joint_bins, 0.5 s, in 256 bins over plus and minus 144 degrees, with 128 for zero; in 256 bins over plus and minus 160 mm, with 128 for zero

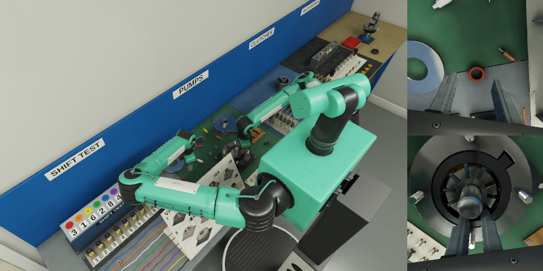R joints 65 43 -101 113 -119 73 20, 447 -169 75, 0 0 -100, 84 -54 0, 16. L joints 83 33 -109 101 -101 69 -38, 546 133 140, 0 0 -100, -94 34 0, 45. Torso joints 837. Base. Camera -68 572 1273, 47 -42 -77, -69 -73 -2

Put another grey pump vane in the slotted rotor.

125 131 130 138 124 132 151 37 128 128 128 128 128 128 128 105 128 128 128 128
